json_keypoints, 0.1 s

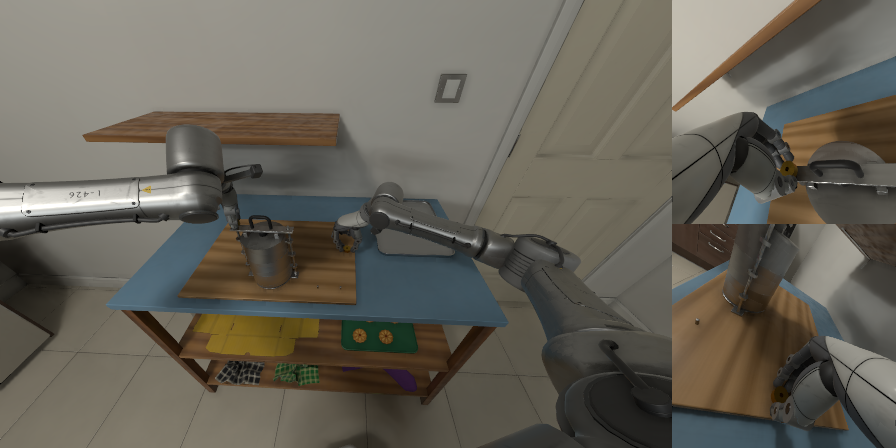R 659 -184 28, 0 0 -100, 58 81 0, 21, tips 15 27 134, 26 63 136, 6 67 135, -11 43 71. L 637 121 214, 0 1 -100, -98 -22 -1, 18, tips 15 -31 134, 26 -66 135, 7 -65 135, -11 -46 60. Base. Head -14 38. Camera 140 -21 554, 76 -19 -62, -24 -97 0
{"right": {"points": [658.5, -183.2, 148.3, 646.6, -200.4, 28.3, 670.8, -166.6, 28.2], "thumb": [14.7, 27.2, 134.1], "index": [26.0, 62.9, 135.6], "middle": [6.3, 66.8, 135.4], "ring": [-11.2, 43.0, 71.4]}, "left": {"points": [636.7, 120.3, 334.4, 618.6, 117.2, 214.3, 655.8, 125.6, 214.5], "thumb": [15.3, -31.1, 134.3], "index": [26.0, -65.5, 135.2], "middle": [7.0, -65.4, 134.9], "ring": [-10.7, -46.4, 60.1]}, "base": [0.0, 0.0, 0.000], "head": [-0.241, 0.662]}

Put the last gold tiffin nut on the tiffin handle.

{"right": {"points": [657.6, -183.0, 154.2, 650.5, -193.6, 34.2, 665.1, -173.2, 34.2], "thumb": [15.7, 35.2, 133.0], "index": [25.0, 61.9, 134.6], "middle": [6.3, 63.8, 134.4], "ring": [-11.2, 44.0, 69.4]}, "left": {"points": [636.5, 120.0, 334.9, 626.0, 118.6, 214.8, 648.1, 123.6, 215.0], "thumb": [15.4, -40.7, 132.3], "index": [25.1, -61.5, 134.1], "middle": [6.5, -59.5, 133.2], "ring": [-10.7, -45.8, 60.6]}}
